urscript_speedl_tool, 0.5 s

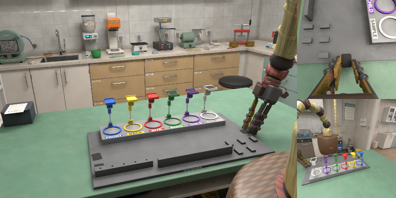R 384 453 911, -38 92 -11, -26 0 96, 30. Base. Camera 483, -1 34 94, 100 3 0

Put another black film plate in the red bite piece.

speedl(in_tool([0.062, 0.011, -0.072, -0.05, -0.02, 0.12]), a=5)
rq_move(204)
set_base([0.000, 0.000, 0.000])
